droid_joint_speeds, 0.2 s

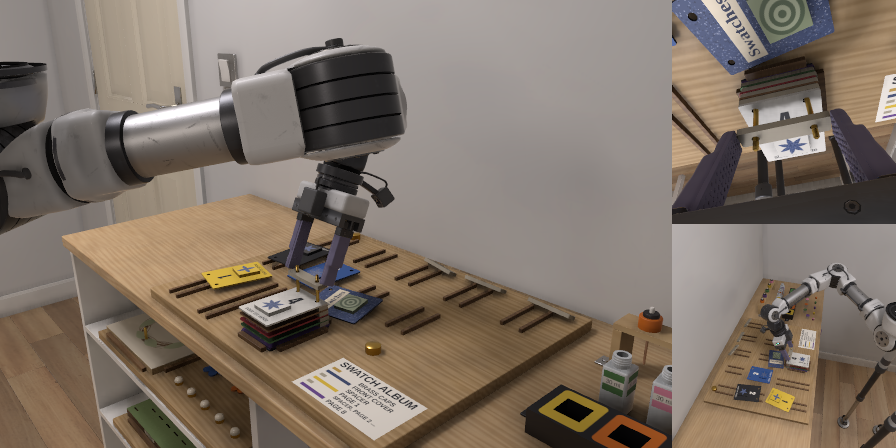R joints 54 102 -99 109 -62 92 52, 622 -7 100, -41 0 -91, -1 -100 0, 74. Torso joints 646. Base. Camera 127 -674 448, 60 73 -32, 77 -64 -2

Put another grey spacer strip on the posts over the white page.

[-0.02, -0.08, -0.12, 0.00, -0.11, -0.09, 0.00, 0.42, 0.000, 0.000, 0.000, 0.00]
